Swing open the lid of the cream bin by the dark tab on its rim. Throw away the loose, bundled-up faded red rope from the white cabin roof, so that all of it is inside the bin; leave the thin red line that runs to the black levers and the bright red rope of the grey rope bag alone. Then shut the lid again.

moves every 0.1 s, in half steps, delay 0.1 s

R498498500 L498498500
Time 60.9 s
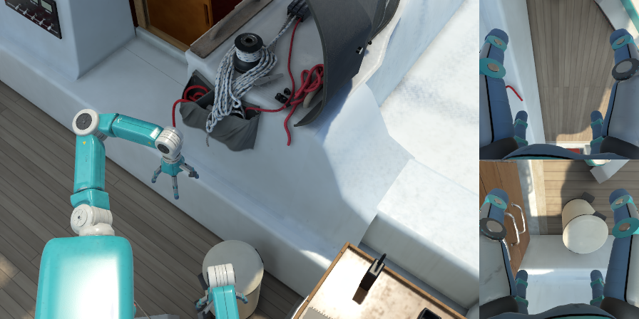C555 R492869375500600500487500599126t500427623i572500623m500572623r428500623e497825304 L450853478500600500513500401126t500573623i573500623m500427623r427500623e383814503

hold
Le503512503
hold
Le507516504
Le510522506
L500498498e510522506
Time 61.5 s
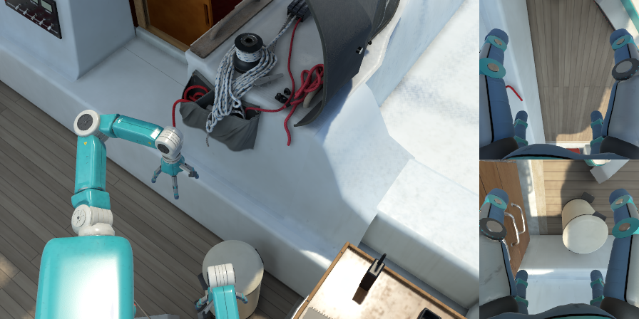C555 R492869375500600500487500599126t500427623i572500623m500572623r428500623e497825304 L450853478500600500513500401126t500573623i573500623m500427623r427500623e384817503

Le508522506
R500496498 Le508522506
Le509518504
Le507520504
Lt500499500i499500500m500501500r501500500e512526505
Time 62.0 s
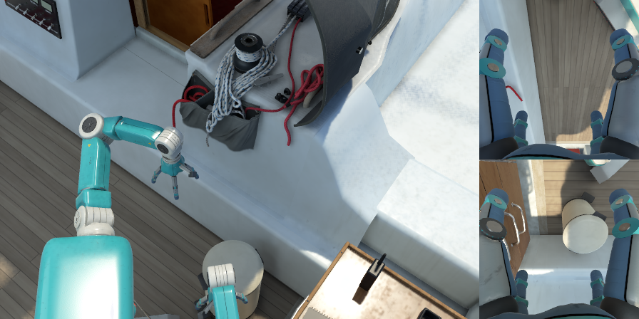C555 R492869375500600500487500599126t500427623i572500623m500572623r428500623e497825304 L450853478500600500513500401126t500573623i573500623m500427623r427500623e387822505

R498496500 L504500501500500498500t500491500i491500500m500509500r509500500
L511508504497500497500t500488500i488500500m500512500r512500500
L520520507497498495500t500489500i489500500m500511500r511500500
L528534514494498491500t500492500i489500500m500511500r511500500
L536552514493496487500t500494500i489500500m500511500r511500500
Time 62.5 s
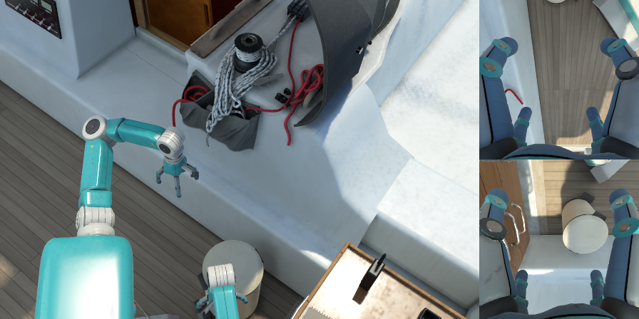C555 R492869375500600500487500599126t500427623i572500623m500572623r428500623e497825304 L452855478502600499513499401112t500563623i563500624m500437624r437500624e388826506

L542570513490496486500t500495500i489500500m500511500r511500500
L539584507490496484500t500495500i489500500m500511500r511500500
L531594501490494484500t500494500i489500500m500511500r511500500
L519596491490494484500t500492500i489500500m500511500r511500500
L508598482492496483500t500491500i488500500m500512500r512500500
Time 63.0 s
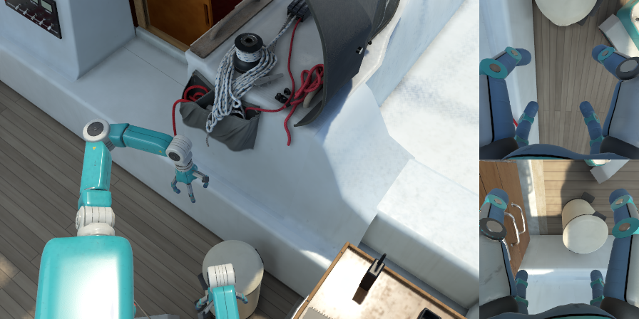C555 R492869375500600500487500599126t500427623i572500623m500572623r428500623e497825304 L464876481515598490516488402085t500553624i546500624m500454624r454500624e386832506

L497600472492496485500t500491500i488500500m500512500r512500500
L489598464490496486500t500492500i495500500m500505500r505500500
L483592457490496486500t500489500i494500500m500506500r506500500
L478590450493496487500t500488500
L472584443493496487500t500495498i489500497m500511497r511500497
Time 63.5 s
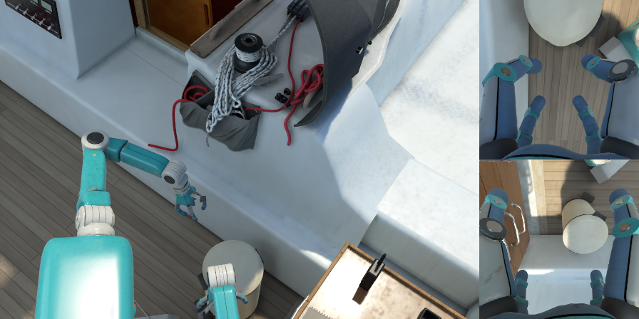C555 R492869375500600500487500599126t500427623i572500623m500572623r428500623e497825304 L463904472529594483518477404059t500539624i534500624m500466624r466500624e379847504

L466578436490496486500t500484495i474500490m500526490r526500490
L463570433490496484500t500494499i493500498m500507498r507500498
L463566433490496482500t500485496i486500494m500514494r514500494
L468568442489496480500t500505503i514500505m500486505r486500505
L472574453487496479500t500506502
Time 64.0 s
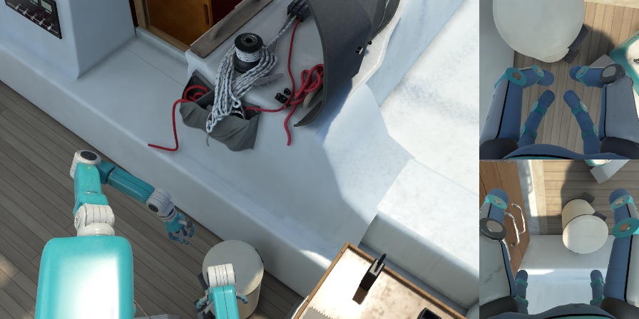C555 R492869375500600500487500599126t500427623i572500623m500572623r428500623e497825304 L456924457541588476518467407028t500525621i517500619m500483619r483500619e366865495

L480582468486498477500
L488588482486500475500
L491584490486500475500e492524477
L497570495489500478500
L500552498492500483500
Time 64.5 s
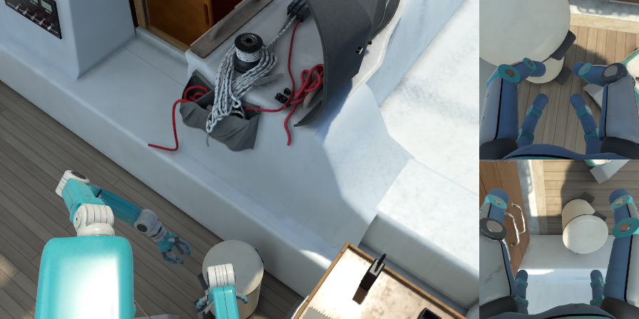C555 R492869375500600500487500599126t500427623i572500623m500572623r428500623e497825304 L451946447559574466511452413045t500529623i529500623m500471623r471500623e356877483

L500532502493500489500
L499516504497500495500
hold
hold
hold
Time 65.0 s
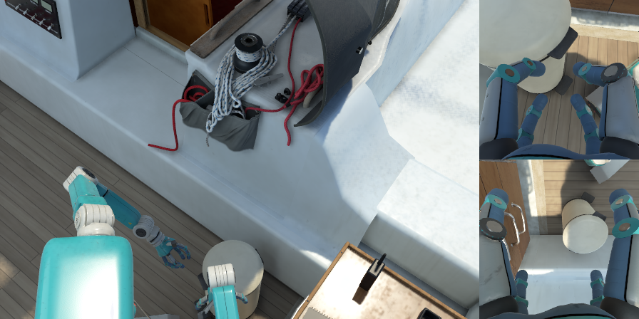C555 R492869375500600500487500599126t500427623i572500623m500572623r428500623e497825304 L450957447567564462505446416045t500529623i529500623m500471623r471500623e362876487

hold
hold
L500496498
hold
L500496500
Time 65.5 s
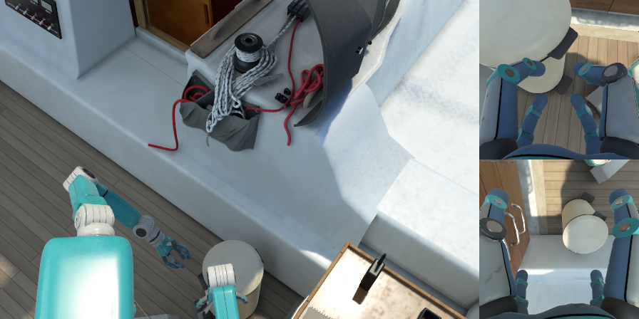C555 R492869375500600500487500599126t500427623i572500623m500572623r428500623e497825304 L451956447567564462505446416045t500529623i529500623m500471623r471500623e362876487

hold
hold
L504506493499498496500t500495500i495500500m500505500r505500500
L509516486496494493500t500497499i495500498m500505498r505500498
L517530477495490487500t500498500i497500500m500503500r503500500
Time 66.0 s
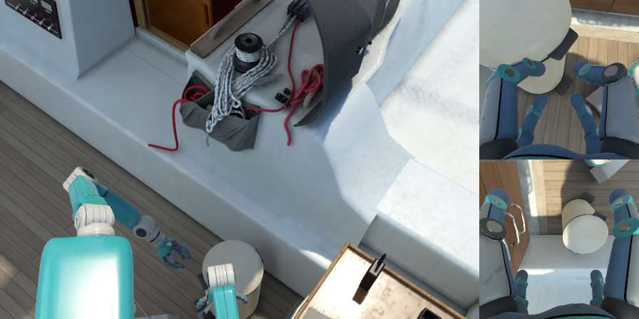C555 R492869375500600500487500599126t500427623i572500623m500572623r428500623e497825304 L451956447567564462505446416045t500529623i529500623m500471623r471500623e362877486

L527542469493488481500t500498500i496500499m500504499r504500499
L532552462491486478500t500494498i491500497m500509497r509500497
L534554461489482478500t500499500i498500500m500502500r502500500
L535544467491482480500t500496499i493500498m500507498r507500498
L533530476493484481500t500502501i504500502m500496502r496500502
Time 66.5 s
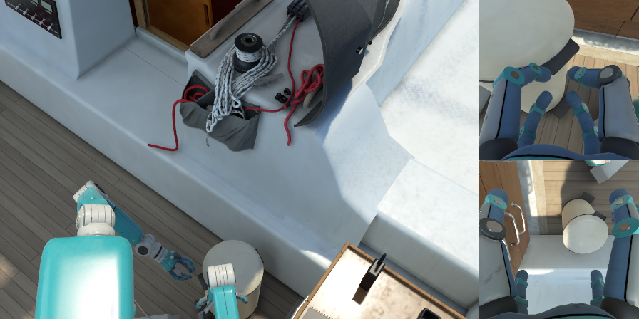C555 R492869375500600500487500599126t500427623i572500623m500572623r428500623e497825304 L458967439580550466505439421031t500523622i521500621m500479621r479500621e371891479

L532516486496486484500t500502501
L527504493495488489500t500499501i500500502m500500502r500500502
L520500497498490492500t500497501i497500501m500503501r503500501
L510498500499494496500t500496500
L504498499t500495500i495500500m500505500r505500500
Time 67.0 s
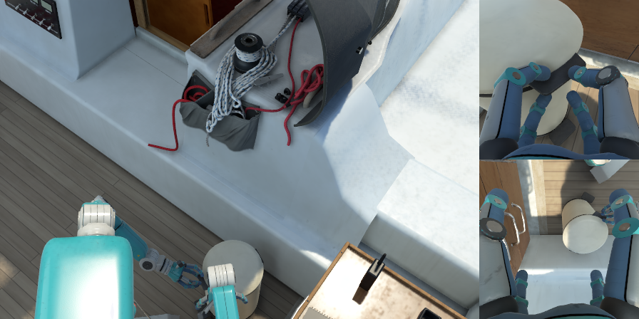C555 R492869375500600500487500599126t500427623i572500623m500572623r428500623e497825304 L467973435590536476506434425032t500523623i522500623m500478623r478500623e376900470

Lt500495500i494500500m500506500r506500500
L500498500500500500500t500495500m500506500r506500500
Lt500495500i494500500m500506500r506500500
Lt500495500i493500499m500506499r506500499
Lt500495500i493500499m500506499r506500499
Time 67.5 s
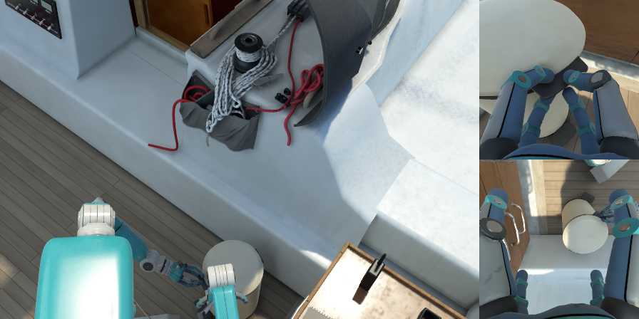C555 R492869375500600500487500599126t500427623i572500623m500572623r428500623e497825304 L468973435591534478506433426017t500516623i517500624m500485624r485500624e376900469

Lt500495500i492500499m500506500r506500500
Lt500501500i492500499m500501500r501500500
Lt500501499i491500498m500500499r500500499
Lt500495498i493500497m500506497r506500497
Lt500490496i487500492m500513493r513500493
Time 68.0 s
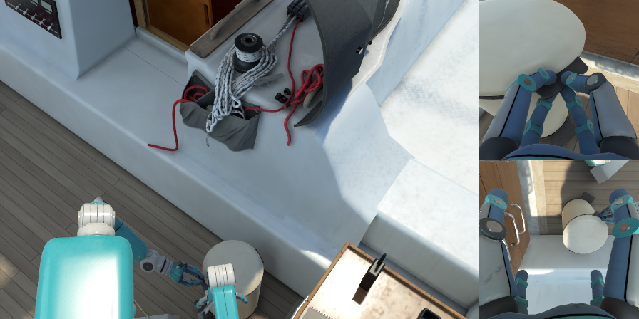C555 R492869375500600500487500599126t500427623i572500623m500572623r428500623e497825304 L467973435591534478506433426011t500513624i513500625m500489624r489500624e376900469

L500494500499500504500t500487494i481500488m500519490r519500490
L500482500496498507500t500488493i479500487m500518489r519500489
L502460501492496510500i480500488m500518489
L507444504490496517500t500489494i481500489
L511438504488496517500
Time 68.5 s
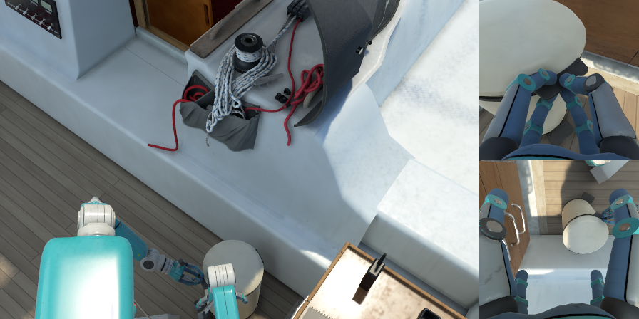C555 R492869375500600500487500599126t500427623i572500623m500572623r428500623e497825304 L468969435590537478511432428006t500510623i513500624m500490623r490500623e372899469

L515434503487496515500e428522390
L516434506488496517500e446530369
L522428513487494524500e482530383
L529418518484490528500
L537414524485488530500
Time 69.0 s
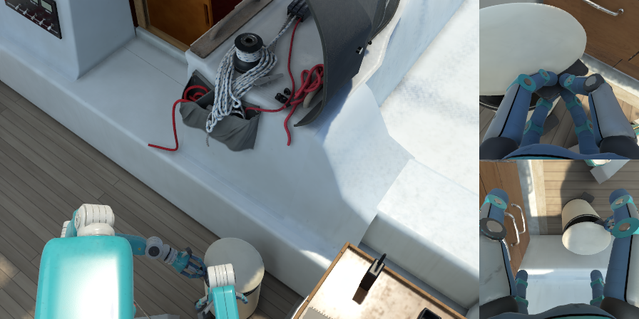C555 R492869375500600500487500599126t500427623i572500623m500572623r428500623e497825304 L471954435584548475523427436006t500510623i512500624m500491623r491500623e358903445

L543414527485488532500
L549418532485488532500i483499490r518499489
L555424532485490532500
L561430533487490532500
L566432536487490532500
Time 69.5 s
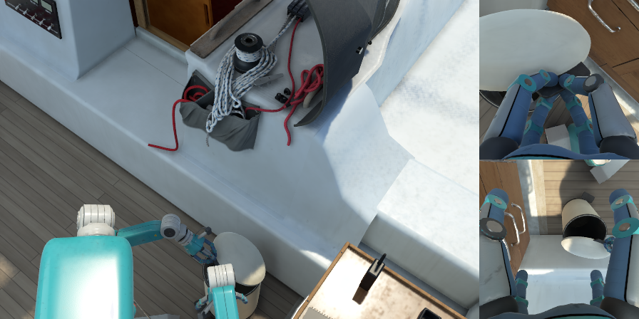C555 R492869375500600500487500599126t500427623i572500623m500572623r428500623e497825304 L481932441570566474549429450005t500509622i511500623m500491623r491500623e377911444

L573440538488490534500i484499491r518499490e643492556
L577444539489490533500e648478551
L579454539489492533500e637460558
L582460540490492535500i485499491r517499489e623436575
L584466540490492535500e614420573
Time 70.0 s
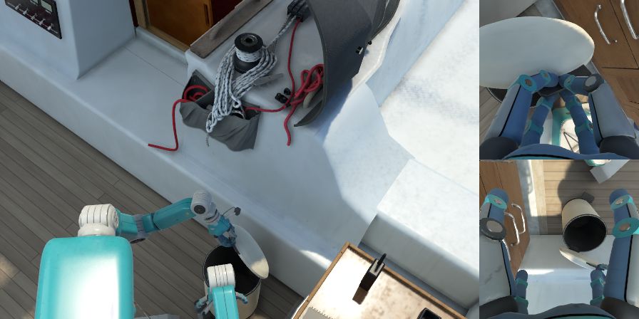C555 R492869375500600500487500599126t500427623i572500623m500572623r428500623e497825304 L501915451548582469573443463005t500509622i510500623m500491623r491500623e413907459

L584474540491492533500i485499491r517499489e605414559
L577482537492494529500i485499492r517499490e595420535
L570490533494494526500i486499492m500518490r517499490e589430512
L560494527495496524500t500489494i486499492r517499490e579438495
L551498523496498519500t500491495i489499494m500514492r514499492
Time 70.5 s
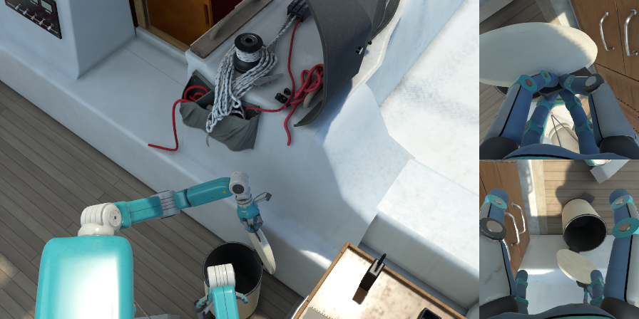C555 R492869375500600500487500599126t500427623i572500623m500572623r428500623e497825304 L519908460527589464588462471005t500509622i510500623m500491623r492500623e441886472

L539500515499498513500t500497498i495500498m500505497r505500497
L525502508500498508500t500501500i501500500m500499500r499500500
L513502503t500502500i502500500m500498500r498500500
Lt500503500i503500499m500497499r497500500
L501500498502500501500t500504500i504500500m500496500r496500500
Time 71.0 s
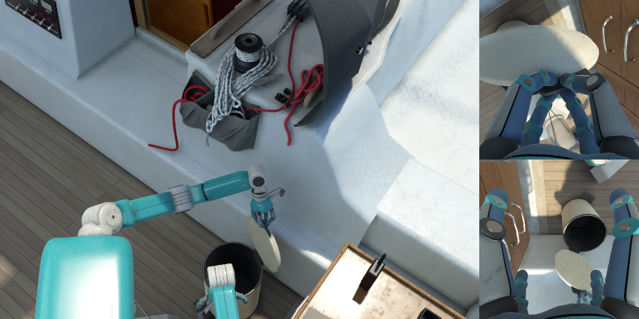C555 R492869375500600500487500599126t500427623i572500623m500572623r428500623e497825304 L529907465515591461593473474007t500511623i512500624m500490623r490500623e452875470

Lt500509500i509500500m500491500r491500500
Lt500508500i508500500m500491500r491500500
Lt500504500i505500500m500494500r494500500
Lt500502500i503500500m500496500r496500500
L498490500t500509500i510500500m500489500r489500500
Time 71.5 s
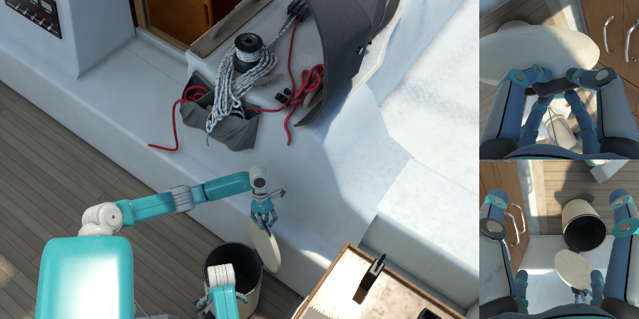C555 R492869375500600500487500599126t500427623i572500623m500572623r428500623e497825304 L530908465515591462593474473026t500520623i520500623m500481623r481500623e453875470

L499482502t500512500i511500500m500488500r488500500
L499470502501498498500i510500500
L497460505
L494450510505494495500
L497444513510492489500e484490527
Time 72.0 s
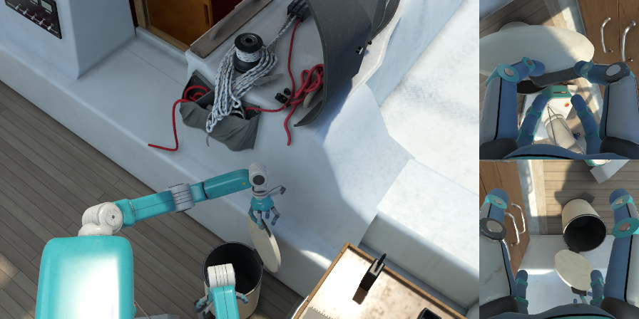C555 R492869375500600500487500599126t500427623i572500623m500572623r428500623e497825304 L530903465516592463593474474049t500532623i531500623m500469623r469500623e453873471

L496448517515488486500
L497450521518484481500
L499454521520482479500
L499456523522482478500
L498458525523480476500
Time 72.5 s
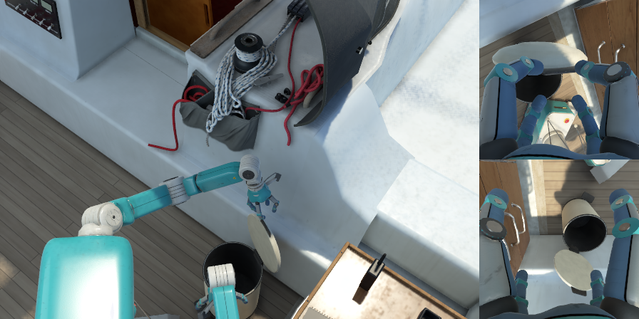C555 R492869375500600500487500599126t500427623i572500623m500572623r428500623e497825304 L530889470533592479591463481050t500532623i532500623m500468623r469500623e447873478

L497458523523480476500
L499458523521480476500
L500458525523480476500
L498460525524480478500e479488524
L500458525524480478500e481486523
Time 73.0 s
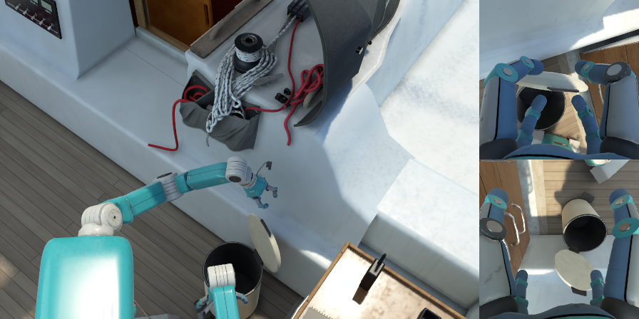C555 R492869375500600500487500599126t500427623i572500623m500572623r428500623e497825304 L530878478554584507584447488050t500532623i532500623m500468623r469500623e441874482

L499458523521480476500
L499460523521480476500e485490516
L500458525524480478500e482472527
L499458523524482478500e483462531
L499458523523482476500e485458530
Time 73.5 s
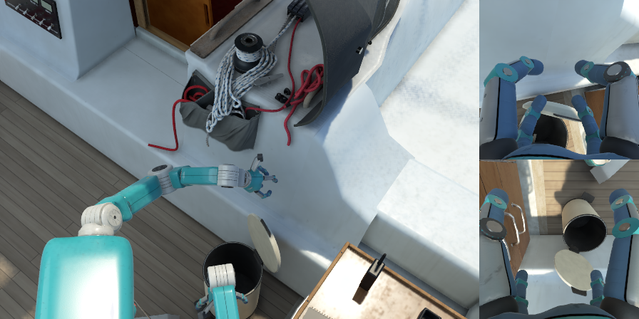C555 R492869375500600500487500599126t500427623i572500623m500572623r428500623e497825304 L530867485567566534573432490050t500532623i532500623m500468623r469500623e437869488

L500460525523480476500e490458525
L502458524521480476500e494458520
L503458520522482478500e496424528
L502466516520484481500e497396530
L499472515515488484500e499394521
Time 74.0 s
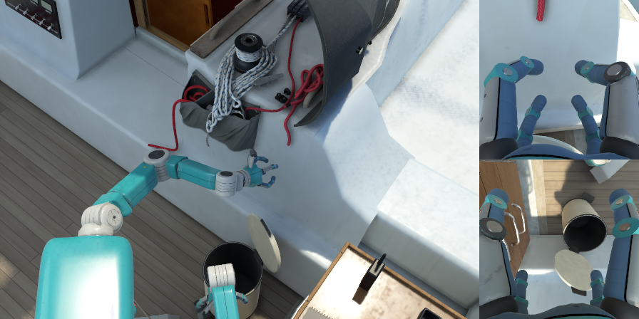C555 R492869375500600500487500599126t500427623i572500623m500572623r428500623e497825304 L531856492570541558559420485050t500532623i532500623m500468623r469500623e434855496

L499476513511490487500e504398509
L501478512512490489500e510402500
L500478510512490489500e514404490
Re500500500 L499482513512490489500e519414483
L499480513512490489500e521422476
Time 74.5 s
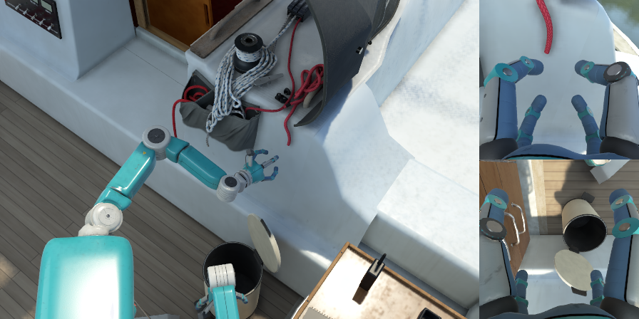C555 R492869375500600500487500599126t500427623i572500623m500572623r428500623e497825304 L532850496568524570549415481050t500532623i532500623m500468623r469500623e436827498

L497478515512488489500e524428472
L497474515513488487500e524436470
L499478515512490489500e524456472
L500484508508494492500e516476482
L497488505505496495500e510488489
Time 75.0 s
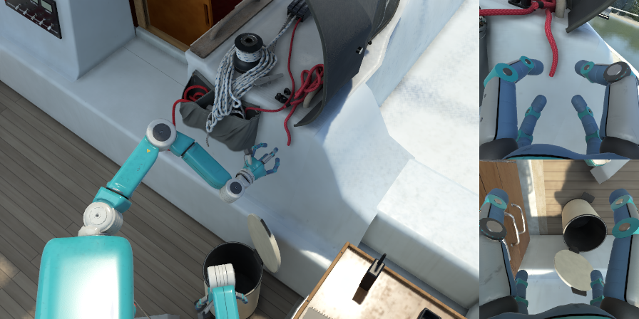C555 R492869375500600500487500599126t500427623i572500623m500572623r428500623e497825304 L531844500562509578542412476050t500532623i532500623m500468623r469500623e442809491

hold
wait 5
L498498500
hold
hold
hold
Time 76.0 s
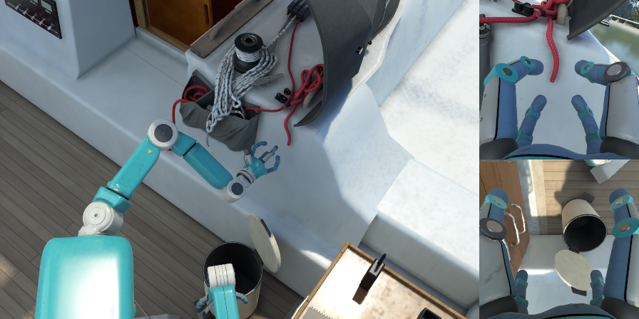C555 R492869375500600500487500599126t500427623i572500623m500572623r428500623e497825304 L531843501561505579540412475050t500532623i532500623m500468623r469500623e443808489

L504500509t500496500i495500500m500505500r504500500
L513504521e509500494
L529510536t500496500i495500500e516502490
L541514550i499500499m500501500e525508486
L545520559t500492498i487500496m500512496r511500497e527514485
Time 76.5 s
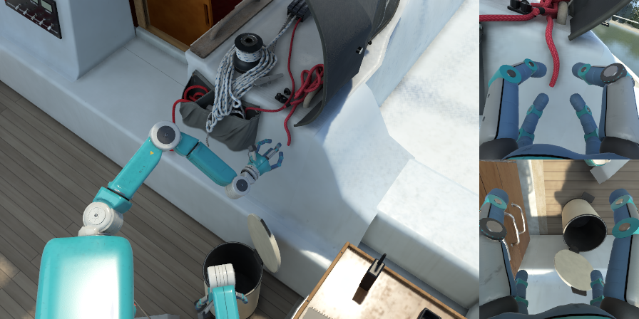C555 R492869375500600500487500599126t500427623i572500623m500572623r428500623e497825304 L536845507561505579540412475042t500528623i527500623m500473623r472500623e444808488

L547520559t500498500i498500500m500502500r502500500
L541514552t500491497i486500495m500514495r513500495
L531506544t500500502i501500502m500499502r499500502
L522502530500500500500t500498502i498500502m500501502r501500502
L512500518t500499502i501500503m500499503r499500503
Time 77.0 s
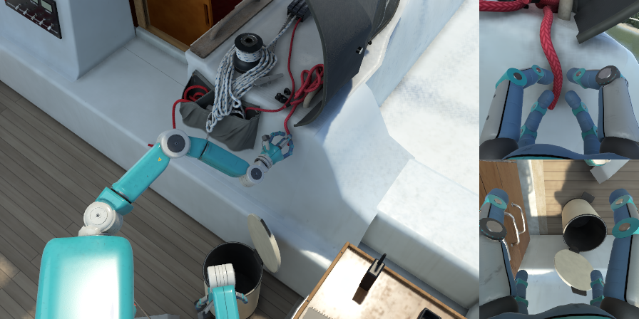C555 R492869375500600500487500599126t500427623i572500623m500572623r428500623e497825304 L547849520561505579540412475025t500521621i518500620m500482620r481500620e451813485

L506498509t500496500i497500501m500503501r503500501
L501496504t500494500i495500500m500505500r505500500
Lt500495500i494500500m500506500r505500500
Lt500495500i494500500m500505500r505500500
Lt500494500i493500500m500506500r505500500
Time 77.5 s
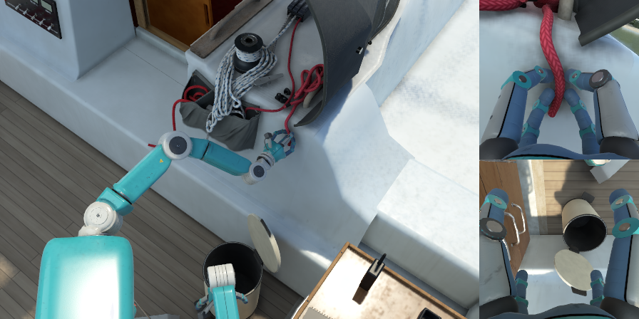C555 R492869375500600500487500599126t500427623i572500623m500572623r428500623e497825304 L549850523561505579540412475020t500517624i517500624m500484624r482500624e452814484

Lt500493499i492500499m500507499r507500499
Li496500498m500508499r508500499
Lt500497498m500509499r509500499
Lt500494497i493500497m500507497r506500497
Lt500481490i474500486m500523485r523500486
Lt500470481i460500470m500537469r537500470
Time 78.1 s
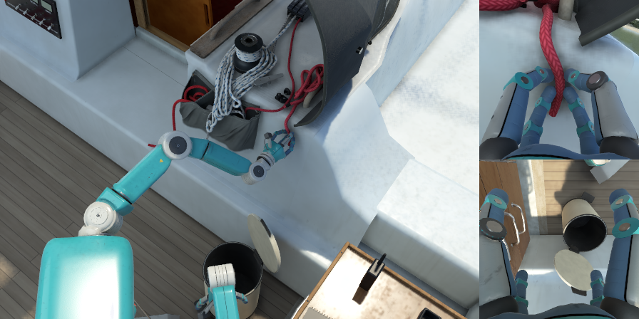C555 R492869375500600500487500599126t500427623i572500623m500572623r428500623e497825304 L549850523560505579540412475017t500517625i517500625m500486626r484500626e452814484

Lt500464472i455500456m500543456r544500457
Lt500465473i457500458
L497492497m500541458r543500458
L494488493
L489478488
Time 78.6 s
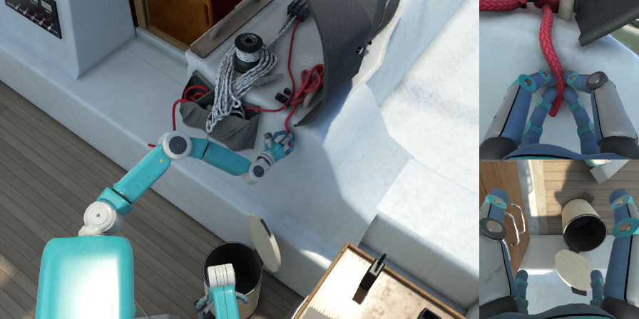C555 R492869375500600500487500599126t500427623i572500623m500572623r428500623e497825304 L549850523560505579540412475013t500515624i512500624m500488624r485500624e452814485

L486470483
L480456478498504500500
L477444475496508501500
L475432471495512503500e454454515
L474424469493516504500
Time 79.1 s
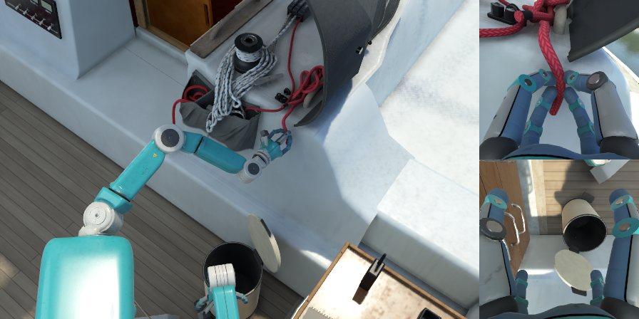C555 R492869375500600500487500599126t500427623i572500623m500572623r428500623e497825304 L545841518563507578540412475013t500515624i512500624m500488624r485500624e446808487

L472418470490518502500
L475418471490520502500
L477412471492522502500
L479410472496520501500
L484412477498518499500
